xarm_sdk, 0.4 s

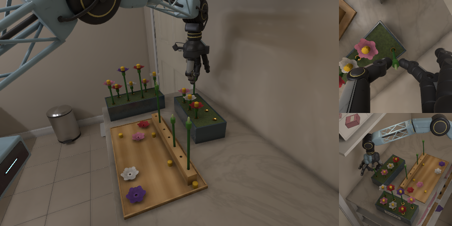R 791 528 176, 3 7 -100, 63 77 7, 13, tips 0 -19 175, 30 95 177, 0 17 178, -30 108 170. Camera 543 -266 479, 13 85 -51, 98 -18 -5
arm.set_servo_cartesian([791.3, 527.9, 175.9, 175.7, -1.0, 140.9])
arm.set_gripper_position(73)
arm.move_thumb(0.0, -19.3, 175.3)
arm.move_index(30.3, 95.2, 176.6)
arm.move_middle(0.0, 17.0, 177.7)
arm.move_ring(-30.3, 108.2, 170.2)

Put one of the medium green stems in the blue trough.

arm.set_servo_cartesian([791.5, 527.7, 175.1, 175.7, -1.0, 140.9])
arm.set_gripper_position(111)
arm.move_thumb(0.0, -23.4, 174.4)
arm.move_index(30.3, 97.7, 175.1)
arm.move_middle(0.0, 19.5, 176.8)
arm.move_ring(-30.3, 109.8, 169.3)
